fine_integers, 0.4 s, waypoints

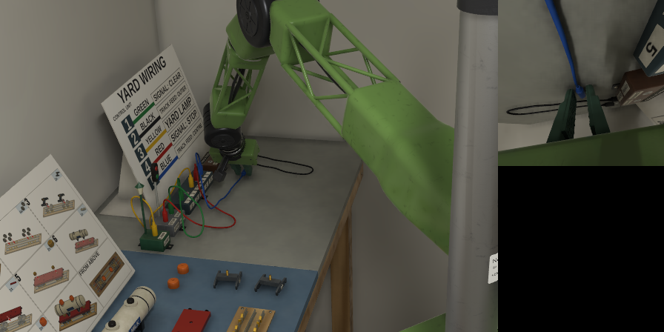R 1132 -129 4, 43 -40 -81, 69 73 0, 19. Base. Camera -586 689 945, 81 -39 -44, -46 -88 -7
113240,-12910,418,9421,23582,-3034,1870,0,0,0

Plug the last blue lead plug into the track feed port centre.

113232,-12897,469,9412,23582,-3033,0,7,0,-1
